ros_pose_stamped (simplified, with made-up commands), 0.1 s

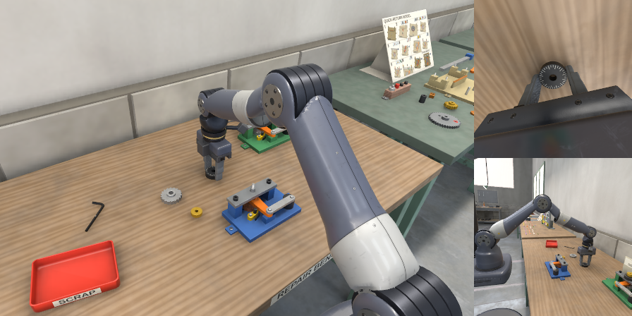R 659 -71 14, 0 0 -100, -100 0 0, 47. Base. Camera 14 365 641, 63 -51 -59, -60 -80 5
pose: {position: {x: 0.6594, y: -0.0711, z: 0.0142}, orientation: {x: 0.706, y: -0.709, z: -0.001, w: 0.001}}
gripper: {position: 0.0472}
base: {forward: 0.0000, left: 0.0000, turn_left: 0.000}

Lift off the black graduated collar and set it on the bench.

pose: {position: {x: 0.6594, y: -0.0705, z: 0.0114}, orientation: {x: 0.706, y: -0.709, z: -0.001, w: 0.001}}
gripper: {position: 0.0602}
base: {forward: 0.0000, left: -0.0001, turn_left: 0.000}
